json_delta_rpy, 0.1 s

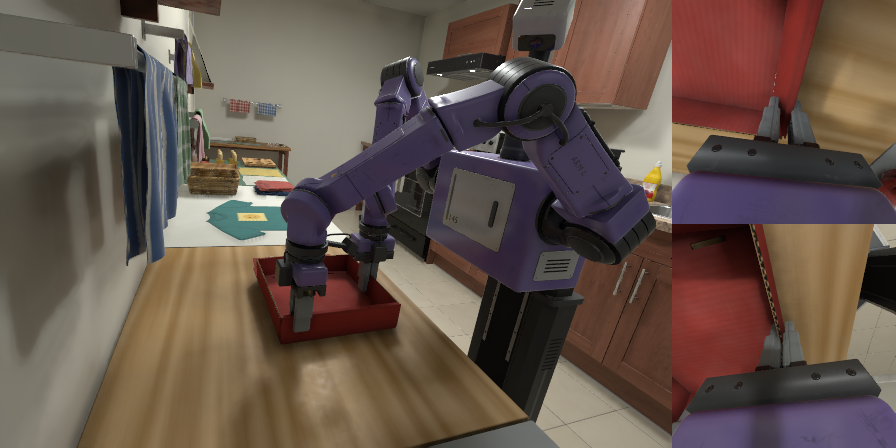R 351 -42 23, 0 0 -100, -100 -5 0, 6. L 546 104 42, 1 -2 -100, -5 100 -2, 17. Base. Camera 689 623 393, -33 -90 -30, -94 31 11

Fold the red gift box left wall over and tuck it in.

{"right": {"grip": 0.00}, "left": {"position": {"x": 0.2, "y": -1.0, "z": 1.0}, "grip": 0.09}}
